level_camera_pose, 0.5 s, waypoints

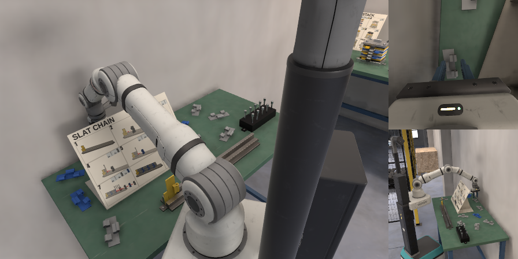R -437 709 952, 4 100 8, 82 1 -57, 36. Base. Camera 782, -4 58 81, 100 6 0
R391677488504600508582501443036 B500500500

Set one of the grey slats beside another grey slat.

R391691489505600507583500444036
